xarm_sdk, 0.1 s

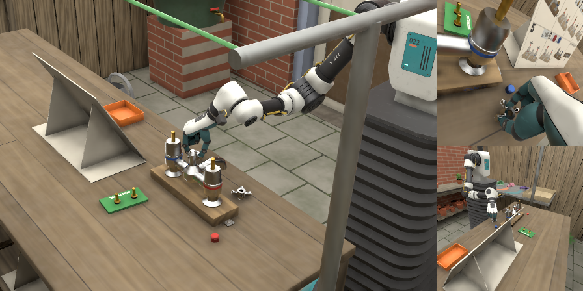R 454 -469 36, 0 0 -100, 62 -78 0, 9, tips 15 31 124, 15 63 125, 7 45 63, -10 43 56, -22 42 51. Base. Camera 1471 617 949, -62 -60 -51, -71 71 2
arm.set_servo_cartesian([454.4, -469.0, 36.4, -179.9, 0.0, 38.4])
arm.set_gripper_position(77)
arm.move_thumb(14.7, 30.5, 123.9)
arm.move_index(15.2, 63.0, 125.2)
arm.move_middle(6.8, 45.4, 62.9)
arm.move_ring(-9.8, 42.7, 56.0)
arm.move_little(-22.0, 41.6, 50.7)
base.move(0.0, 0.0, 0.0)

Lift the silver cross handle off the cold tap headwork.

arm.set_servo_cartesian([455.3, -469.1, 18.7, -180.0, 0.0, 38.3])
arm.set_gripper_position(0)
arm.move_thumb(15.7, 38.5, 121.9)
arm.move_index(16.2, 55.0, 123.3)
arm.move_middle(6.8, 45.5, 62.9)
arm.move_ring(-10.0, 42.2, 56.4)
arm.move_little(-21.7, 41.5, 50.6)
base.move(0.0, 0.1, 0.0)
